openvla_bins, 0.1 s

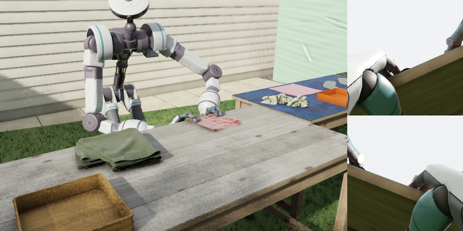R 114 66 1667, 77 32 -55, 8 -91 -41, 75, tips 21 10 153, 30 105 154, 6 106 155. L 242 36 1745, 28 44 -85, -1 89 46, 75, tips 21 -10 153, 30 -105 155, 6 -106 155. Base. Camera 1383, -2 -94 -33

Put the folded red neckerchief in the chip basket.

128 129 128 128 128 128 162 128 128 128 128 128 128 128 128 128 128 129 128 128 128 128 160 128 128 128 128 128 128 129 128 128 128 128 128
